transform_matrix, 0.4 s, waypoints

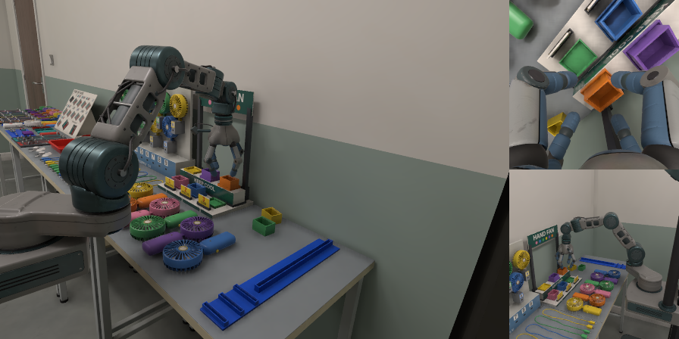R 634 50 140, 8 1 -100, 100 5 8, 74, tips 0 -43 158, 44 0 157, 0 50 157, -44 0 157. Base. Camera -7 -760 464, 67 68 -30, 73 -68 7
matrix: -0.051 0.995 0.084 0.634 0.999 0.050 0.011 0.050 0.007 0.085 -0.996 0.140; gripper: 0.074; thumb: 0.000 -0.043 0.158; index: 0.044 0.000 0.157; middle: 0.000 0.050 0.157; ring: -0.044 0.000 0.157
base: 0.000 0.000 0.000

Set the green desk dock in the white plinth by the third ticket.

matrix: -0.052 0.996 0.078 0.630 0.999 0.051 0.012 0.050 0.007 0.079 -0.997 0.142; gripper: 0.068; index: 0.043 0.000 0.157; middle: 0.000 0.044 0.157; ring: -0.043 0.000 0.157
